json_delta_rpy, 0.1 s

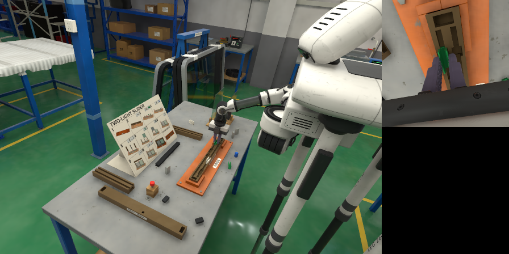R 538 -292 56, 0 -1 -100, -100 -1 0, 13. Base. Camera 257 760 804, 34 -78 -53, -89 -45 9

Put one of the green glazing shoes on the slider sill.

{"arm": {"grip": 0.23}}
